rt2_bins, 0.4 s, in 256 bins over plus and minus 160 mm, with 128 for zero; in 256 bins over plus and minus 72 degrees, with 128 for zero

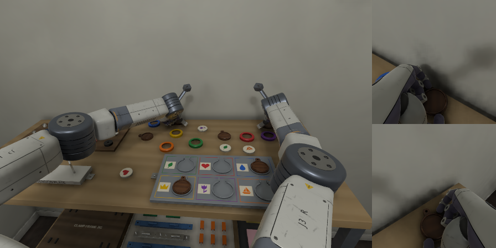R 860 -335 5, 39 33 -86, 65 -76 0, 33, tips 16 14 109, 15 79 110, 6 43 74, -10 41 66, -21 40 59. L 834 43 2, 45 -27 -85, -51 -86 0, 32, tips 16 -14 109, 15 -80 110, 6 -43 74, -10 -40 66, -21 -39 59. Base. Camera 80 -226 458, 82 26 -51, 26 -96 -7

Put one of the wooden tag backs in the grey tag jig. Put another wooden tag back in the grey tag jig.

0 128 128 128 128 128 128 203 128 134 127 129 123 127 128 128 128 128 128 128 128 128 128 128 128 128 128 128 128 180 128 127 128 128 129 127 128 128 128 128 128 128 128 128 127 128 128 128
